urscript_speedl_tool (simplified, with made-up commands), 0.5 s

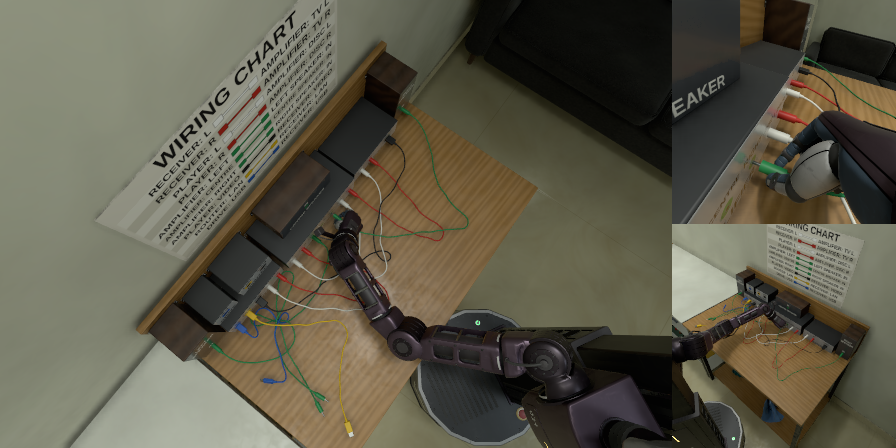R 5 1198 317, -37 88 31, 64 0 77, 1, tips 13 29 104, 13 49 105, 5 37 53, -9 36 47, -18 35 43. Base. Camera 1240, 0 97 24, 100 0 0

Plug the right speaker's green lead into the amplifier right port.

speedl(in_tool([0.006, -0.002, 0.005, 0.00, 0.00, 0.00]), a=5)
rq_move(255)
set_thumb([0.003, 0.009, -0.005])
set_index([0.003, -0.010, -0.006])
set_middle([0.000, 0.000, 0.000])
set_ring([0.000, 0.000, 0.000])
set_little([0.000, 0.000, 0.000])
set_base([0.000, 0.000, 0.000])
